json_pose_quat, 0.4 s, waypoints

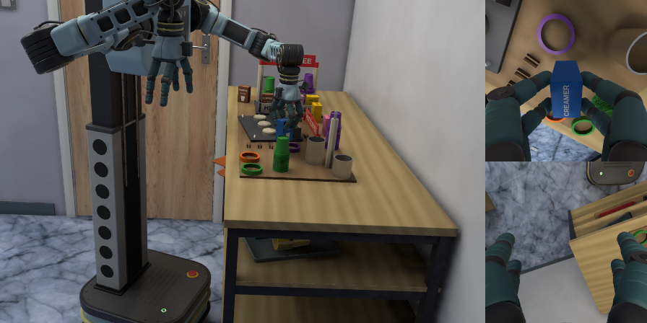R 319 -412 308, 0 0 -100, 0 100 0, 112, tips 19 -66 131, 19 66 131, -19 66 131, -19 -66 131. L 478 75 118, 1 -1 -100, 87 -50 1, 27, tips 19 22 131, 19 -22 131, -19 -21 131, -19 22 131. Base. Camera 857 -1428 619, -30 87 -39, 94 35 6
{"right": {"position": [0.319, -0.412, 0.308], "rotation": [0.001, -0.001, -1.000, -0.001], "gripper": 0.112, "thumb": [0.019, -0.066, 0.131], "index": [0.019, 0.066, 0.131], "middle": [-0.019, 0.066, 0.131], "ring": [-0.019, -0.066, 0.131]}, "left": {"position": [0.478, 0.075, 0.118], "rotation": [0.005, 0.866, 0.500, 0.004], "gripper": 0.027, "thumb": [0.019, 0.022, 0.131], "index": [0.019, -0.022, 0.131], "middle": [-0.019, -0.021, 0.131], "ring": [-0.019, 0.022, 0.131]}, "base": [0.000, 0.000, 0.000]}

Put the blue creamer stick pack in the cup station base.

{"right": {"rotation": [0.001, -0.001, -1.000, 0.000]}, "left": {"position": [0.453, 0.179, 0.134], "rotation": [0.000, 0.719, 0.695, 0.001], "gripper": 0.012, "thumb": [0.019, 0.013, 0.129], "index": [0.019, -0.009, 0.127], "middle": [-0.019, -0.008, 0.127], "ring": [-0.019, 0.009, 0.127]}}
